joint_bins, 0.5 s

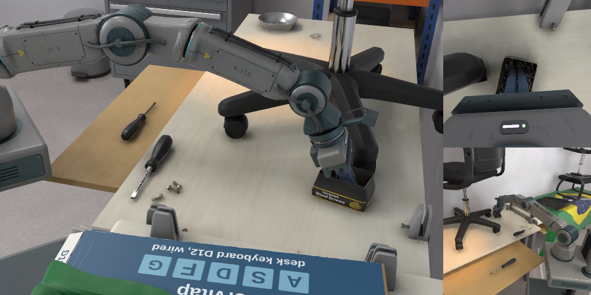R joints 42 70 -5 39 7 44 -3, 655 -558 771, 34 -31 -89, -68 -73 -1, 4. Torso joints 398. Camera -17 -1201 1411, 43 74 -52, 87 -50 1

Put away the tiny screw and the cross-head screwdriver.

128 128 128 128 128 128 128 0 128
